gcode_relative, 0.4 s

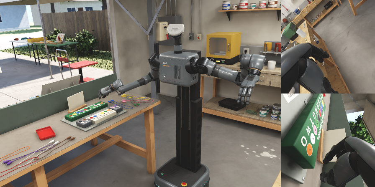R 300 -701 86, 1 -69 -72, 96 -20 20, 9, tips 17 28 124, 25 64 125, 6 44 74, -13 40 67. L 330 635 360, 0 0 -100, -100 0 0, 96, tips 17 13 122, 29 -106 123, 6 -107 125, -18 -107 121. Base. Camera 1669 1093 879, -69 -65 -33, -67 74 -6

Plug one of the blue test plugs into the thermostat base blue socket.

T1 G91 G1 X0.0 Y0.0 Z0.0 A0.0 B0.0 C0.0 S8.9
M100 (base) -69.6 0.0 0.0
